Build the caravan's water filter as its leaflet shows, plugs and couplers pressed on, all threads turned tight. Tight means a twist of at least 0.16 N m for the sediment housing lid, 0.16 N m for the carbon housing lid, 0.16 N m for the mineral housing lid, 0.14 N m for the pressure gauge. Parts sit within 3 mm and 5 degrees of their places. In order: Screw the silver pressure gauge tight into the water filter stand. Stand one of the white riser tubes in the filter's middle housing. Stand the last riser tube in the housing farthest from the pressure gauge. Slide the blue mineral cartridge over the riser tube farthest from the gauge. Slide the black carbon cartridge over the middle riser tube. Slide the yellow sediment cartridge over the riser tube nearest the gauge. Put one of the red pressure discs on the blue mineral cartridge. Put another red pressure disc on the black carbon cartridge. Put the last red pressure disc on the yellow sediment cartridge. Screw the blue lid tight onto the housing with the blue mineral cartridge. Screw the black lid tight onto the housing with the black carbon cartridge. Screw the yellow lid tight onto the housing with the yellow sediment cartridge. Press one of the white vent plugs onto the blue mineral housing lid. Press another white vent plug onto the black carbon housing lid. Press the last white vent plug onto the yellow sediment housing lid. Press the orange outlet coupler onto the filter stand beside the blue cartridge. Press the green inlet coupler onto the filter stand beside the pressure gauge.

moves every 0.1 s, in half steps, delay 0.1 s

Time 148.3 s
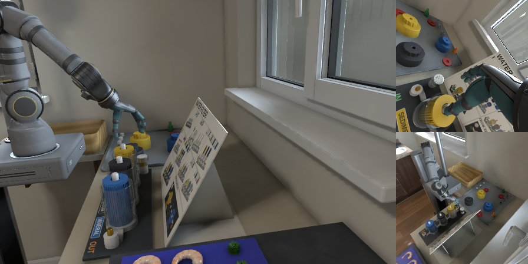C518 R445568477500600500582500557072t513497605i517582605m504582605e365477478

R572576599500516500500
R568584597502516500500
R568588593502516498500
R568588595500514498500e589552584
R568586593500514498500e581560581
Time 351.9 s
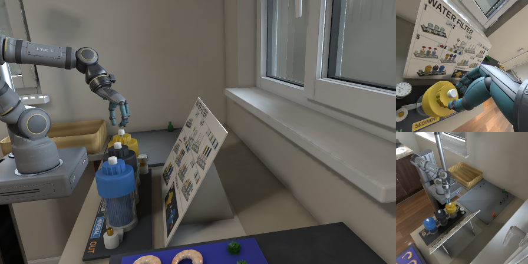C518 R438559466500600500580500440025t511503605i518541601m504540598e343502451

Ri499490491m500485483
Ri499494493m500489485
Ri500497494m500495488
Ri500498494m500499491
Ri500498494m500501493
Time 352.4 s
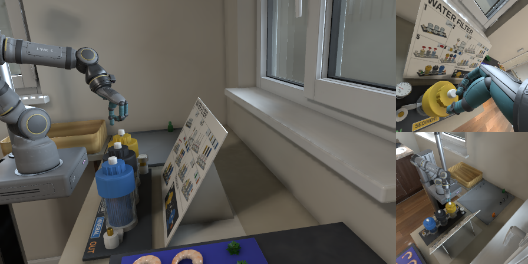C518 R438559466500600500580500440011t510500604i516527588m504522575e343502451

Ri500498493m500502493
Ri500499493m500502493
Ri500499493m500503493
R500502502i500500493m500503494
R493514514i500500493m500504494
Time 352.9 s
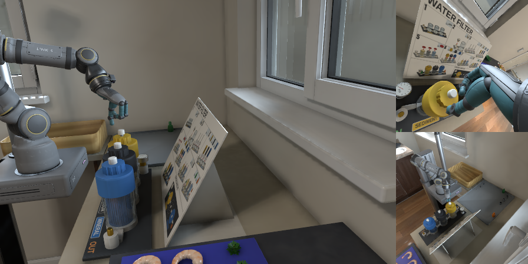C518 R438559466500600500580500440012t510500604i516525577m504526563e343502451

R486528525i500501494m500504495
R486542525i500501494m500504495
R491548517i500502494m500505495
R496542506i500502494
R500530502i500503494
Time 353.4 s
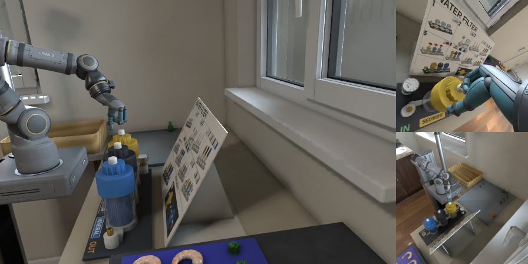C518 R436566471500600500580500440016t510500604i516526566m504533555e344501453

R502518498i500503495
R502516498i500503495
R502524498i501504495
R500530498i501504495m501501500
R500530498i501504495m501501501e508498501
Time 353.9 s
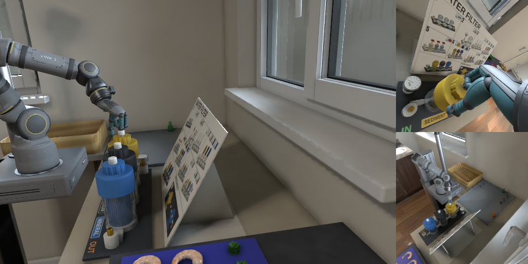C518 R436569470501600500580499440019t510500604i517532557m504533553e344500455

Rm501502502
R498518500m500502503
R498514500
R500504500m499501504
R500492498m498501504
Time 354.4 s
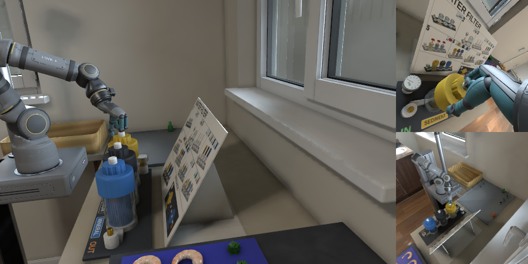C518 R436570470501600499580498440022t510500604i517535553m505534554e344500454

R502476498m498500504
R502458498m499500501
R500448500m500499498
R500450500m501499497
R502466500
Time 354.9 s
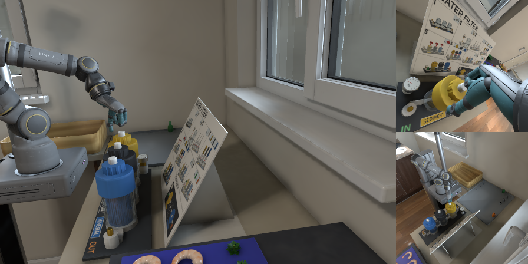C518 R436563470500600500580500440022t510500604i517535553m503534556e342502452

hold
Rm501500499
hold
hold
R521498521t503500500i500497510m500499514e527486512
R543498547498500500500t503505500i500504536m499520545e552470533
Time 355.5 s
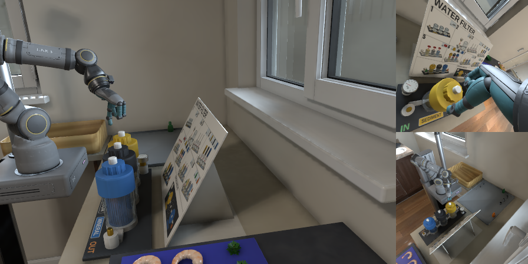C518 R436560470500600500580500440021t510500604i517535553m505534554e342502452

R569510579498500498500t502509500i500534550m499536548
R584526596i500534537m499530531
R591540606498500496500i500529515m500519508
R593550608498500496500t500503500i500511502m500508502
R593556608496500494500t500501500
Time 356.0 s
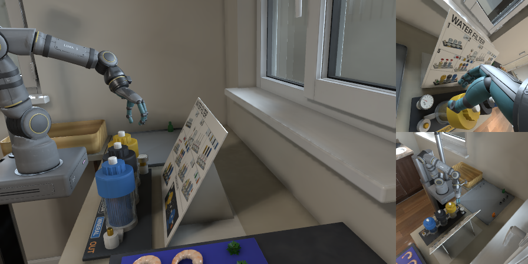C518 R452564488501600499580499440043t513509605i517565605m504564604e363492476

R591560606i500502500
R591562604498500494500
R591562604498500494500
R591564604
R591566604498500496500
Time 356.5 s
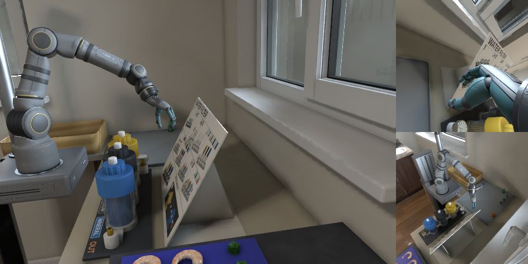C518 R472577512504600496580494440045t513510605i517568605m504568605e380501508

R592566602498498496500
R590566602498498494500
R584560596
R577552587500500496500
R562540566
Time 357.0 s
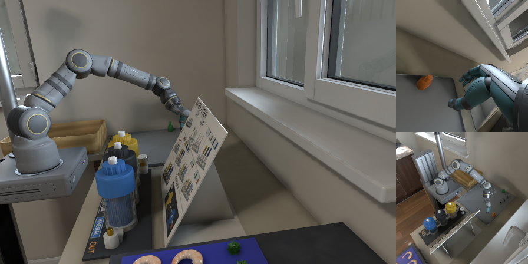C518 R491590534507600494580491440045t513510605i517568605m504568605e398523523

R545528547
R524514526
R511504511500500498500
hold
hold
